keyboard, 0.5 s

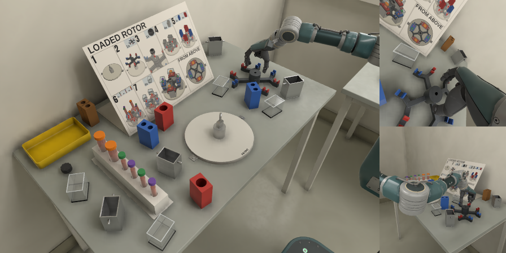R 271 721 1072, 0 100 0, -72 0 69, 65, tips 15 7 124, 24 87 126, 6 87 125, -10 40 66, -21 39 60. Base. Camera 1583, -1 71 71, 100 1 0

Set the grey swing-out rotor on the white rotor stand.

> f9 x8 thumb 0 5 0 index 0 -4 0 middle 0 -5 0
